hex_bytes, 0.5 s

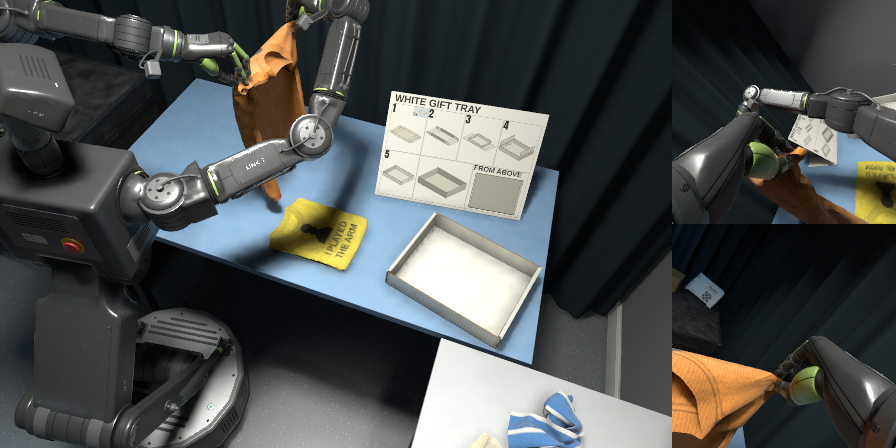R -97 641 1168, -35 84 42, -53 -55 65, 1, tips 13 37 125, 22 53 126, 1 53 127, -13 47 122, -27 49 110. L -194 636 908, 48 87 12, -85 49 -20, 0, tips 14 -38 125, 21 -52 126, 4 -53 126, -12 -47 122, -27 -49 109. Base. Camera 1892, 1 78 63, 100 -1 0

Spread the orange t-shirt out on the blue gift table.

8D181EA798807FD7FCFFF800800800800800800800800800800800800800800800715A2E90C7977DE7C9FF9800800800800800800800800800800800800800800800800800800
